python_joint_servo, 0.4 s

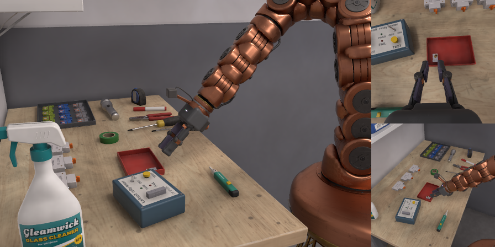R joints -9 4 20 35 50 -2 74, 518 185 71, 48 49 -73, 70 -71 -1, 22. Torso joints 568. Camera 118 972 472, 38 -86 -35, -91 -41 1
arm.servo_j([-0.152, 0.063, 0.352, 0.616, 0.866, -0.037, 1.297])
arm.gripper.move(0.022)
torso.move(0.568)

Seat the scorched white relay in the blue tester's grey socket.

arm.servo_j([-0.159, 0.070, 0.373, 0.616, 0.846, -0.053, 1.283])
